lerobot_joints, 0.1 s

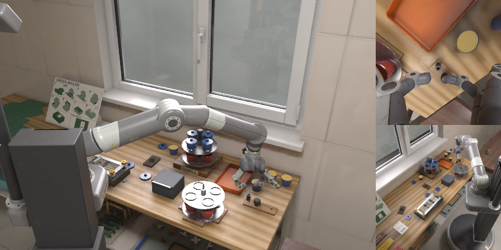R joints 78 67 7 51 -29 74 -12, 255 -710 85, -1 1 -100, 17 -99 -1, 31, tips 0 -28 158, 30 122 159, 0 26 160, -30 123 159. Torso joints 785. Base. Camera -1019 -420 1098, 88 -1 -48, -1 -100 0
{"j1.pos": 77.8, "j2.pos": 66.8, "j3.pos": 7.5, "j4.pos": 50.9, "j5.pos": -28.7, "j6.pos": 74.3, "j7.pos": -11.7, "grip.pos": 20, "thumb_x.pos": 0.0, "thumb_y.pos": -28.1, "thumb_z.pos": 158.0, "index_x.pos": 30.3, "index_y.pos": 122.2, "index_z.pos": 159.3, "middle_x.pos": 0.0, "middle_y.pos": 25.8, "middle_z.pos": 160.0, "ring_x.pos": -30.3, "ring_y.pos": 122.7, "ring_z.pos": 158.8, "t1.pos": 785.4, "forward.pos": 0.0, "left.pos": 0.0, "turn_left.pos": 0.0}

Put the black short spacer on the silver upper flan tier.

{"j1.pos": 77.8, "j2.pos": 66.6, "j3.pos": 7.6, "j4.pos": 51.4, "j5.pos": -28.6, "j6.pos": 73.8, "j7.pos": -11.4, "grip.pos": 20, "thumb_x.pos": 0.0, "thumb_y.pos": -28.0, "thumb_z.pos": 158.1, "index_x.pos": 30.3, "index_y.pos": 125.8, "index_z.pos": 155.7, "middle_x.pos": 0.0, "middle_y.pos": 25.9, "middle_z.pos": 159.9, "ring_x.pos": -30.3, "ring_y.pos": 124.5, "ring_z.pos": 157.1, "t1.pos": 785.4, "forward.pos": 0.0, "left.pos": 0.0, "turn_left.pos": 0.0}
